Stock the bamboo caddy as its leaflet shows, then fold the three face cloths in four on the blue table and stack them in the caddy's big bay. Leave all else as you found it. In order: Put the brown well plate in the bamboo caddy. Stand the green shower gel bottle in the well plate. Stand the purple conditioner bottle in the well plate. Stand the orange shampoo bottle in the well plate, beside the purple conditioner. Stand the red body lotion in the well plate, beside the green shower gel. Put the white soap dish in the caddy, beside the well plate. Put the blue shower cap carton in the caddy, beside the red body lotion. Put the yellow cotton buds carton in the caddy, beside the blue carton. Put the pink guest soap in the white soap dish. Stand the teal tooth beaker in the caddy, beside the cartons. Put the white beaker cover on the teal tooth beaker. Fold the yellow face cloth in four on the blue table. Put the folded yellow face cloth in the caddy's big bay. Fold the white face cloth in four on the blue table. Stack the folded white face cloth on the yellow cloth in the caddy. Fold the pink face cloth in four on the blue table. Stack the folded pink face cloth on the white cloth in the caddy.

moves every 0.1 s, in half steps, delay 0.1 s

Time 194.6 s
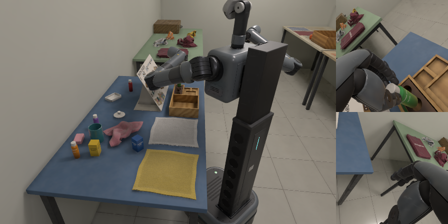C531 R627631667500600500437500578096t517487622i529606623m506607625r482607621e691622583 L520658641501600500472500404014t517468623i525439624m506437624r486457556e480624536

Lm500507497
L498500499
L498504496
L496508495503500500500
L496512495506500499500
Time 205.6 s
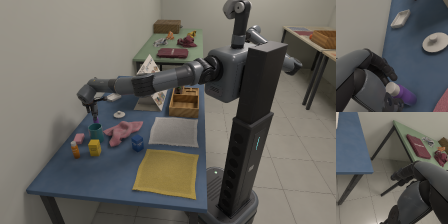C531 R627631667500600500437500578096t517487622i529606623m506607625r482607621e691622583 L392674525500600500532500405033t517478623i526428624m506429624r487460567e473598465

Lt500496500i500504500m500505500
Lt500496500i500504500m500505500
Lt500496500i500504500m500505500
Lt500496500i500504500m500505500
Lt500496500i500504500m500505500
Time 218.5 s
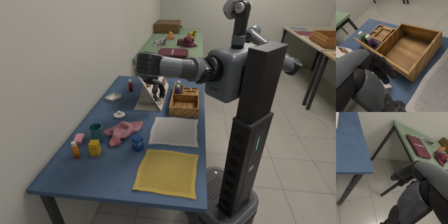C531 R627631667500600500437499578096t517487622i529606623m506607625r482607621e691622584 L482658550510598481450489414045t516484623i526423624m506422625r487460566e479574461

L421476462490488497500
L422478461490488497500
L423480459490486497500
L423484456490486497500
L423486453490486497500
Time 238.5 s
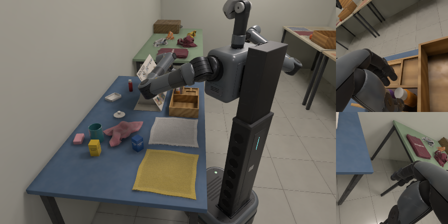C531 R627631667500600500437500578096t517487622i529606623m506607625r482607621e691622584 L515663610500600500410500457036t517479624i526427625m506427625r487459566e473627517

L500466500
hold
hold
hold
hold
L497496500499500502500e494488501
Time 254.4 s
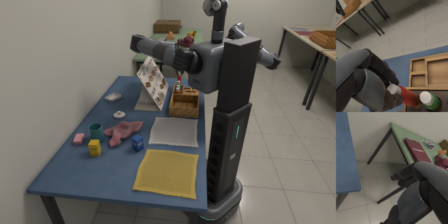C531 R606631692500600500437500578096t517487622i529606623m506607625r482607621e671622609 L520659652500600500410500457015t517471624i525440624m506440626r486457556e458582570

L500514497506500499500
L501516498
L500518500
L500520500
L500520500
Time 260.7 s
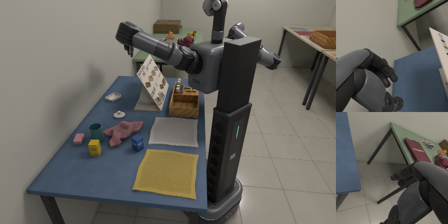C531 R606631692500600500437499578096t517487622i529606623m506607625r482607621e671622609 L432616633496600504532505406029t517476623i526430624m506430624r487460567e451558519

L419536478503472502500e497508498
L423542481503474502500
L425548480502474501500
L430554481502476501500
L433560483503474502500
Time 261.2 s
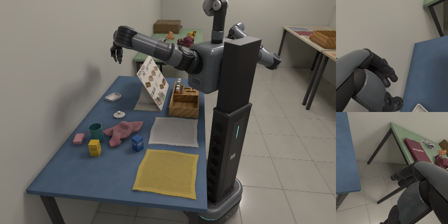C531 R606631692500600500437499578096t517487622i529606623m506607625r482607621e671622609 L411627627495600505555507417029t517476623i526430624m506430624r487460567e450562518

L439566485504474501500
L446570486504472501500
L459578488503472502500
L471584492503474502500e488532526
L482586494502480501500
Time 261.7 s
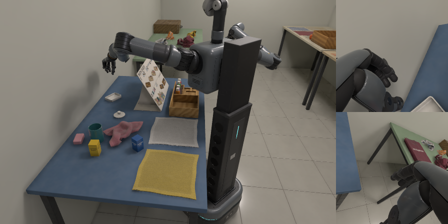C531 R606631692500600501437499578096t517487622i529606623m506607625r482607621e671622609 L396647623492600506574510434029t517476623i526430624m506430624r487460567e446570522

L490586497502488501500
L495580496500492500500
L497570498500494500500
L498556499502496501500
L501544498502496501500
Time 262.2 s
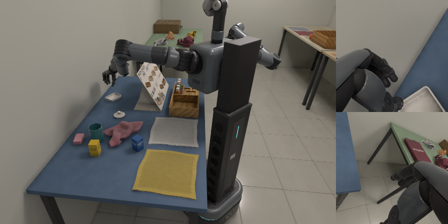C531 R606631692500600500437500578096t517487622i529606623m506607625r482607621e671622609 L394668622492600505581510442029t517476623i526430624m506430624r487460567e444580529

L500524500
L500506500500500500500
hold
hold
L494508505t500497500i500502500m500503500e501500513
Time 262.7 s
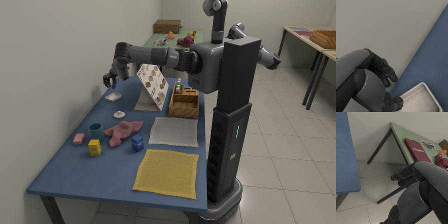C531 R606631692500600500437500578096t517487622i529606623m506607625r482607621e671622609 L394673622491599506581510443029t517476623i526430624m506430624r487460567e443584530

L486516509i500501500m500501500
L483522513500502497500t501491499i500503500m500503499r500500498
L482526511t501500500i500499500m500501500r500500499
L485530511498502499500t500495499i500502500m500503500
L486532509498502499500t499503500m500500501r500500501
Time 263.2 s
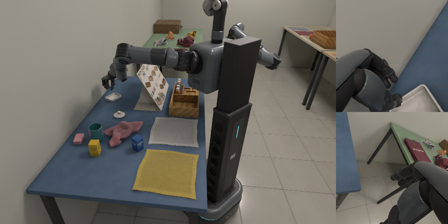C531 R606631692500600500437500578096t517487622i529606623m506607625r482607621e671622609 L390678625493600505581509442022t517471623i525432624m506433624r487460566e443586535

L491534506498500499500
L495532504498500499500t500503501
L499530502
L498526499
L501524498
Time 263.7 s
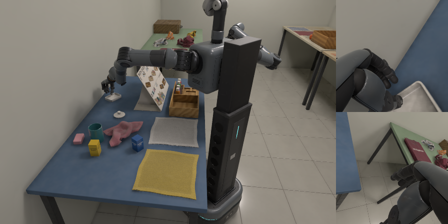C531 R606631692500600500437500578096t517487622i529606623m506607625r482607621e671622609 L388687626494600504580507441023t517473624i525434624m506433625r487460567e444592540

L500520500
L500518500
L499514502
hold
hold
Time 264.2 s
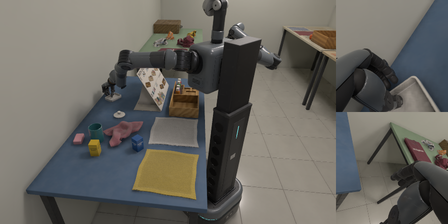C531 R606631692500600500437500578096t517487622i529606623m506607625r482607621e671622609 L388691626494600504580507441023t517473624i525434624m506433625r487460567e444597541

hold
L500504497t500496500i500502501m500504500
L500506497t500494500i500504501m500506500
Li500505500m500506500
Lt500494499i499507499m500506499
Lt500494500i499507500m500506500
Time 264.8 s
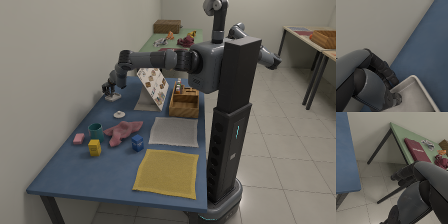C531 R606631692500600501437499578096t517487622i529606623m506607625r482607621e671622609 L389691626494600504580507441013t517468624i525438625m506439625r487460567e444597541

Lm500505500
Lt500496500i499506500m500505500
Lt500494499i499506499m500501499
Lt500494499i500503499
Lt501494498i500504498m500504498
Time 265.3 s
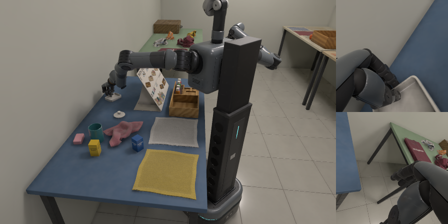C531 R606631692500600500437499578096t517487622i529606623m506607625r482607621e671622609 L388692626494600504580507441001t517462624i524445625m506444624r487460567e444597541

Lt502485494i499509496m500509496r500500498
Lt503477490i499515494m500513494r500500497
L500504500t504474488i499516493m500513493
Li499515494m500513494r500500497
Lr500500497
L500500500t504475489r500500497
L501494498
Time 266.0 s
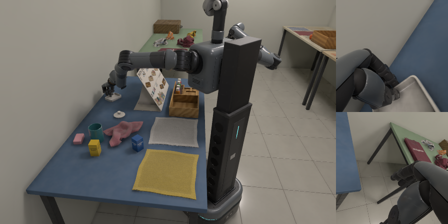C531 R606631692500600500437499578096t517487622i529606623m506607625r482607621e671622609 L388692626494600504580507441000t516461623i524446625m506446624r487460561e444597541

L501490498r500500497e499486502
L500484500
L503482500
L503480500r500499498
L503478500
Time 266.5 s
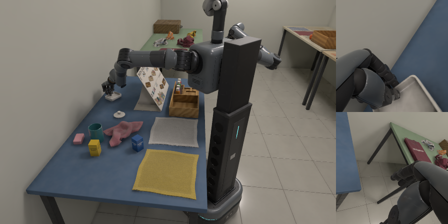C531 R606631692500600500437500578096t517487622i529606623m506607625r482607621e671622609 L389688626494600504581507441000t517461623i524446625m506447624r487459558e444594540

L501478498
L501478498r500498499
L504482498
hold
L500496500
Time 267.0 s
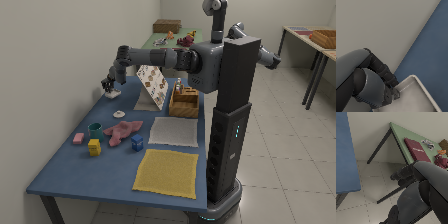C531 R606631692500600500437500578096t517487622i529606623m506607625r482607621e671622609 L389684625494600504581507441000t517461623i524446625m506447624r486457556e444590538

hold
hold
L504478498498502499500
L508456493
L509438491501504498500
L511432491500504497500e503450475
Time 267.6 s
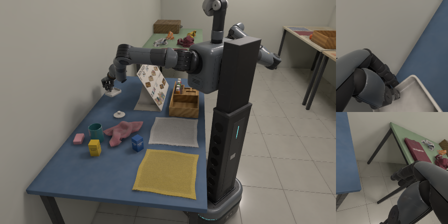C531 R606631692500600500437500578096t517487622i529606623m506607625r482607621e671622609 L390679625494600503580506440000t517461623i524446625m506447624r486457556e443587537

L513424492498504499500e506444478
L518422493498506499500e508448476
L520422497498510499500e509454474
L521422498497512498500e510456475
L522422501497516498500e512458477
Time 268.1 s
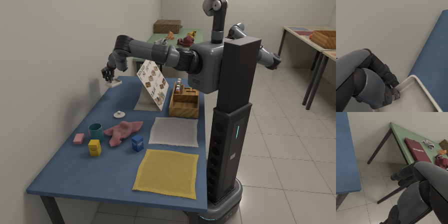C531 R606631692500600500437500578096t517487622i529606623m506607625r482607621e671622609 L394659623495600504576506436000t517461623i524446625m506447624r486457556e445574529

L522422504498518499500e512462477
L524422505498518499500e513466479
L525422506498518499500e513470479
L529424508498518499500e512474484
L533428509498520499500e511476485
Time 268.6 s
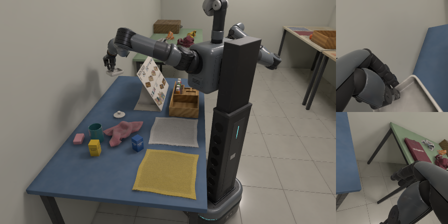C531 R606631692500600500437500578096t517487622i529606623m506607625r482607621e671622609 L401636624497600503564504423000t517461623i524446625m506447624r486457556e449563522

L541434512498522499500
L548438515498524499500
L555448520498526499500
L561456525498526499500
L566464528498524499500
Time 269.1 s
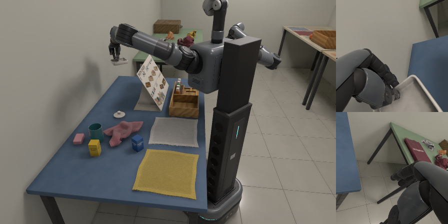C531 R606631692500600500437500578096t517487622i529606623m506607625r482607621e671622609 L412621628498600503548504412000t517461623i524446625m506447624r486457556e450559520

L568470529501522498500e507484510
L572476530501522498500
L572480530498522499500
L573486529498522499500
L574494527500522500500
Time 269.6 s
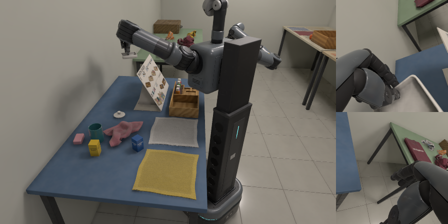C531 R606631692500600500437500578096t517487622i529606623m506607625r482607621e671622609 L431613636499600503527503404000t517461623i524446625m506447624r486457556e452556523

L574498524500522500500e504490518
L577500524500520500500e506488522
L575500523501520498500e506490522
L575500523501520498500
L572502520498518499500
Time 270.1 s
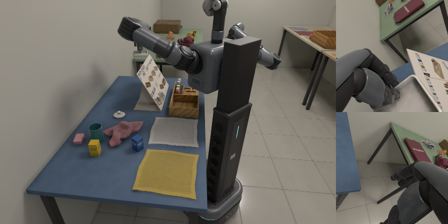C531 R606631692500600500437500578096t517487622i529606623m506607625r482607621e671622609 L451613643499600503508503400000t517461623i524446625m506447624r486457556e453554528

L567504517498516499500t504474488i499515493m500511494
L555504513500514500500
L542502511500510500500
L524502505501506498500
hold
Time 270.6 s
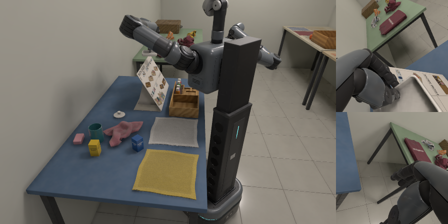C531 R606631692500600500437500578096t517487622i529606623m506607625r482607621e671622609 L468614648500600503493503400000t517461623i524447625m506447624r486457556e454553534

hold
hold
hold
hold
B496500500
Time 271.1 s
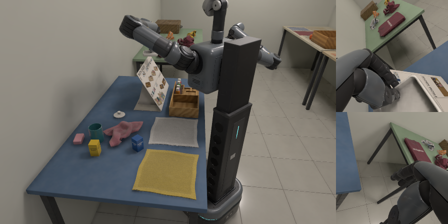C531 R606631692500600500437500578096t517487622i529606623m506607625r482607621e671622609 L468614648501600503493503400000t517461623i524447625m506447624r486457556e454553534

B484500500
B469500499
B456500499
L511490488500500503500 B449500499
B448500499
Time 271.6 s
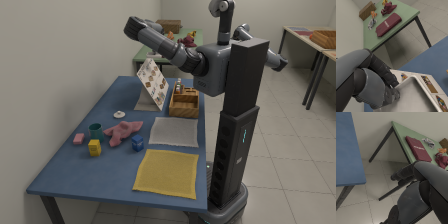C531 R615631681500600500437500578096t517487622i529606623m506607625r482607621e678622600 L477614637501600503493503400000t517461623i524447625m506447624r486457556e461553525

B455500499
B468500499
B484500500
hold
hold
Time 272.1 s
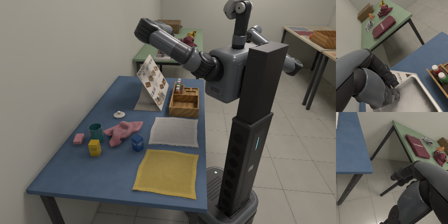C531 R628631666499600501437499578096t517487622i529606623m506607625r482607621e691622583 L490613622500600503492503400000t517461623i524447625m506447624r486457556e474553510

hold
hold
hold
hold
hold
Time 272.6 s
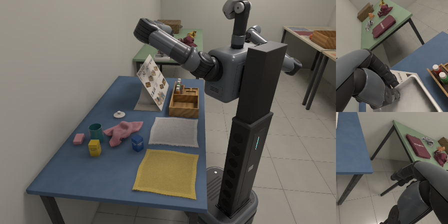C531 R627631667500600501437499578096t517487622i529606623m506607625r482607621e691622584 L489614623500600503492503400000t517461623i524447625m506447624r486457556e474553510

hold
hold
hold
L503500500
L506512499500502500500
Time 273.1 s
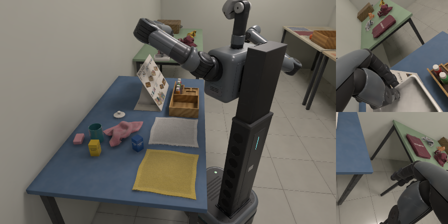C531 R627631667500600500437500578096t517487622i529606623m506607625r482607621e691622584 L489614623500600503492503400000t517461623i524447625m506447624r486457556e474553510

L513528499e490518503
L521544498500504500500e485530507
L530556497500508500500e482538512
L537566497500508500500e479546515
L547572497500508500500e478556516
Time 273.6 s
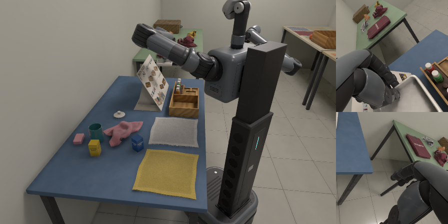C531 R627631667500600500437500578096t517487622i529606623m506607625r482607621e691622584 L494625623500600503488503401000t517461623i524447625m506447624r486457556e471558511

L555576495500510500500e477566518
L561574495501510498500e479576519
L567572492501510498500e484582523
L573568491500508500500e488590526
L580560491500506500500e493598527
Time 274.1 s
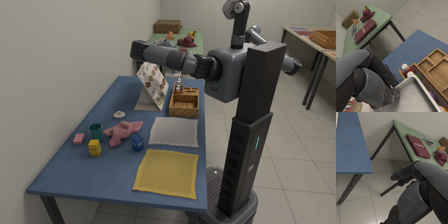C531 R627631667500600500437500578096t517487622i529606623m506607625r482607621e691622584 L511645622500600503479503402000t517461623i524447625m506447624r486457556e466577517

Re499500502 L585550492e501604530
L585536495e511606533
L582522495501496498500e521602535
L571508497501490498500e527590532
L556496498500488500500e527574527
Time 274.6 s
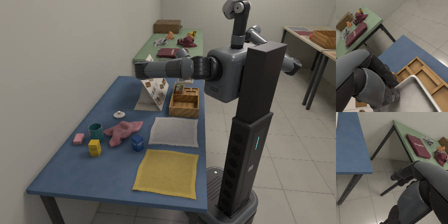C531 R627631667500600500437500578096t517487622i529606623m506607625r482607621e691622584 L533655620501600503480503402000t517461623i524447625m506447624r486457556e467604525

L537492500500490500500e524554522
L523492499500492500500e517534515
L510494500500494500500e510518507
hold
hold
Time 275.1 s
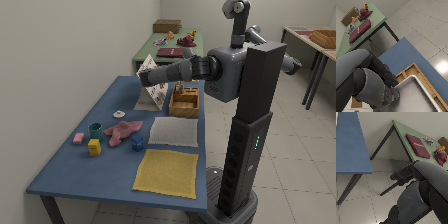C531 R627631667500600500437500578096t517487622i529606623m506607625r482607621e691622584 L540654620501600503488504401000t517461623i524447625m506447624r486457556e473618530

L502518501
L503534507
L503546507
L503548507
L502550504
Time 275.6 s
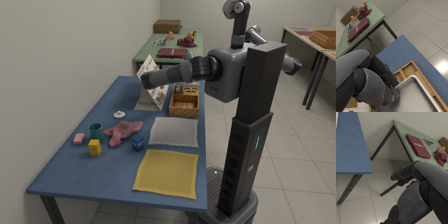C531 R627631667500600500437500578096t517487622i529606623m506607625r482607621e691622584 L541662621501600503488503401000t517461623i524447625m506447624r486457556e474621530

L502550501
L502548501
L500546500
L500538500
L500528500m500510495
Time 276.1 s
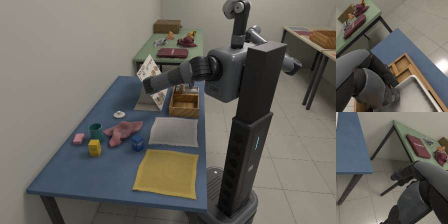C531 R627631667500600500437500578096t517487622i529606623m506607625r482607621e691622584 L541675622501600503488503401000t517461623i524447625m506447624r486457556e477628529

L500514500e500500500
hold
hold
hold
L498502496500502500500
L496508492
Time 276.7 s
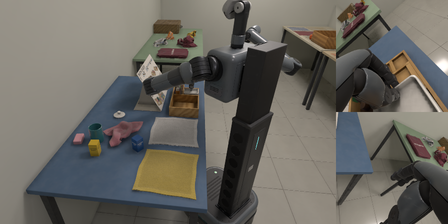C531 R627631667500600500437500578096t517487622i529606623m506607625r482607621e691622584 L541678622501600503488503401000t517461623i524447625m506447624r486457556e477629528

L496510492499502502500
L496512492499504502500
L496514495500504500500
L500516497
L501516498500502500500
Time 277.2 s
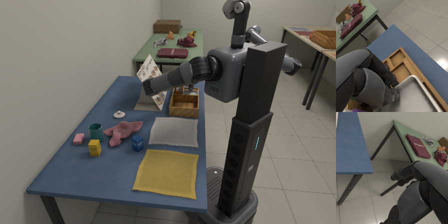C531 R627631667500600500437500578096t517487622i529606623m506607625r482607621e691622584 L540681620500600503485503401000t517461623i524447625m506447624r486457556e477630526

L500516500
L500516500
L500516500
L498514499
L498514499
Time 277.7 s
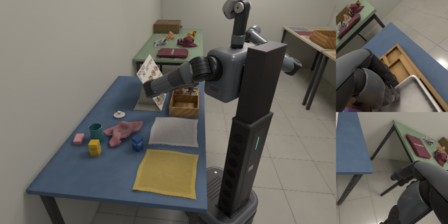C531 R627631667500600500437500578096t517487622i529606623m506607625r482607621e691622584 L540685620500600503484503401000t517461623i524447625m506447624r486457556e478631525

L500512500
L501510498
L501508498
L500508500
hold
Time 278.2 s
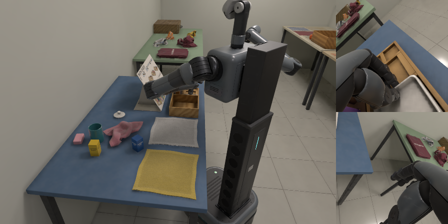C531 R627631667500600500437500578096t517487622i529606623m506607625r482607621e691622584 L540689620500600503484503401000t517461623i524447625m506447624r486457556e478633525

hold
L500502500t503480492i499511496m500508496
Lt501493498i500504499m500503499
Lt500501500i500499500m500499500
Lt500501500i500498500
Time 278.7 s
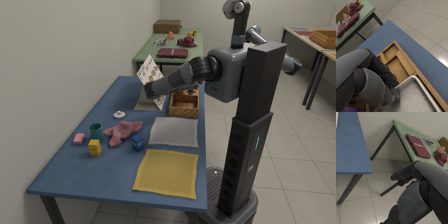C531 R627631667500600500437499578096t517487622i529606623m506607625r482607621e691622584 L540689620500600503484503401000t517462624i524447625m506447624r486457556e479633525

Lt500501500i500498500m500498500
Lt500501500i500497500m500497500
Lt500504499i501491500m500493500r500501502
Lt500510499i501490499m500490500r500501505
Lt500507500i501486500r500501505
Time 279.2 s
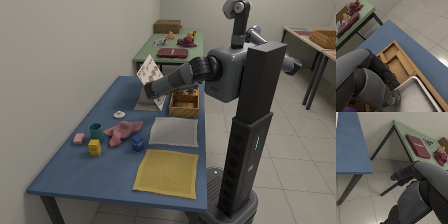C531 R627631667500600500437500578096t517487622i529606623m506607625r482607621e691622584 L540689620500600503484503401006t516466624i524444624m506443624r486457557e479633525

Li501492500m500494500r500501505
Li500498501m500498500r500501505
Li500502501r500501504
Lt501499500r500501503
hold
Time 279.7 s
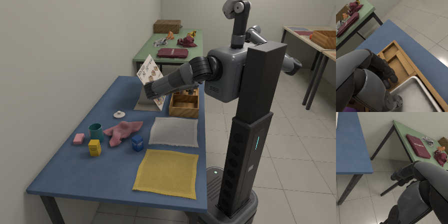C531 R627631667500600500437500578096t517487622i529606623m506607625r482607621e691622584 L540689620500600503484503401023t516473624i525433625m506434624r487459565e479633525

Li500501500
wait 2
L500488500t500506500i501494500m500495500
L500476500t500509500i501491500m500491500
L499464502
L500456503t500505500
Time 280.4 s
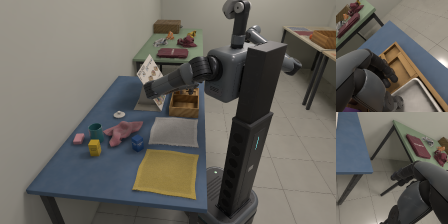C531 R627631667500600500437500578096t517487622i529606623m506607625r482607621e691622584 L540687620500600503484503401031t517476624i526429625m506430624r487460566e478632525

L499446502e486470512
L500440497499502502500
L497434493497506500500
L497430488496510499500
L494434481496512499500
